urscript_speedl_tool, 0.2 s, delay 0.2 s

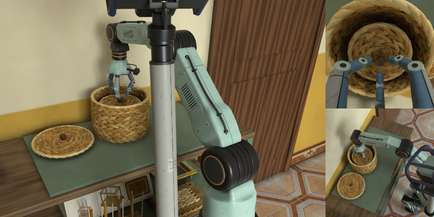R -156 539 1252, 0 100 0, -92 0 -40, 38, tips 0 -27 146, 24 13 146, -23 14 146. Base. Camera 717, 2 43 90, 100 -4 0

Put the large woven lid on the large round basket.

speedl(in_tool([0.000, 0.000, -0.007, 0.00, 0.00, 0.00]), a=5)
rq_move(164)
set_thumb([0.000, 0.000, 0.000])
set_index([0.000, 0.000, 0.000])
set_middle([0.002, -0.005, 0.000])
set_base([0.000, 0.000, 0.00])
